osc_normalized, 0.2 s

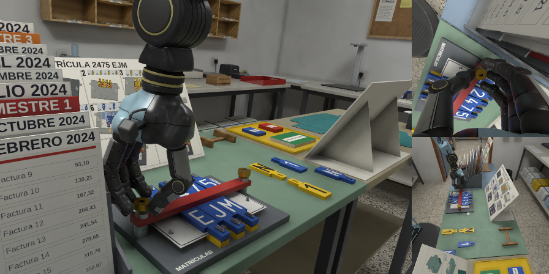R 544 347 84, 8 9 -99, 73 68 12, 22, tips 0 -22 176, 30 11 175, 0 23 179, -30 11 176. Base. Camera 97 511 335, 82 -49 -29, -49 -87 9

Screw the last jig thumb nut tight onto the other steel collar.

[0.001, -0.001, -0.003, 0.003, 0.011, -0.208, 0.71, 0.000, -0.014, 0.001, 0.000, 0.000, 0.000, 0.000, 0.019, 0.007, 0.000, 0.000, 0.000, 0.000, 0.000, 0.000]
